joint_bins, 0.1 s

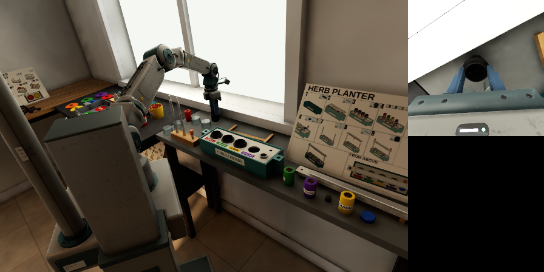R joints 31 63 -20 59 21 61 32, 574 -437 57, 1 0 -100, -99 -12 -1, 42. Torso joints 569. Base. Camera -617 -125 624, 85 -17 -50, -27 -95 -14

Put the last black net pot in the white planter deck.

127 123 128 133 128 128 127 77 128 128 128 128
